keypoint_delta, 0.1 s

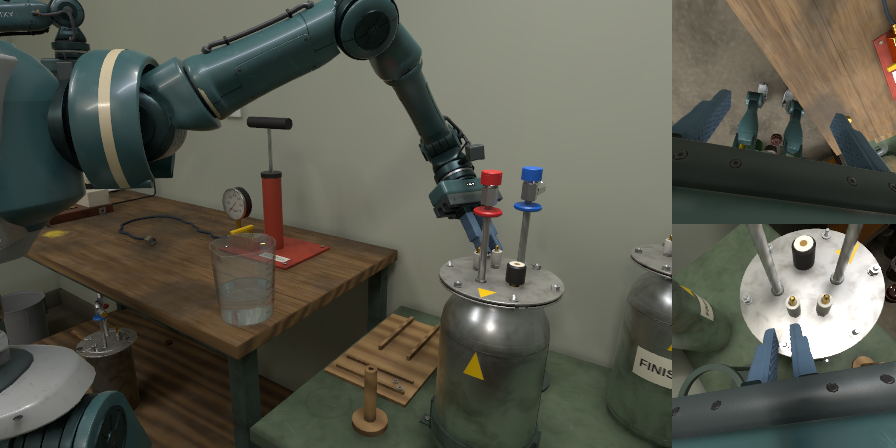R 248 245 678, 28 73 -62, -91 -1 -42, 15. L -549 56 982, 0 100 0, 99 0 11, 110. Base. Camera 1231, 0 29 96, 100 0 0

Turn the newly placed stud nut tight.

R509502498494500498502500502 L500500500 B500500500
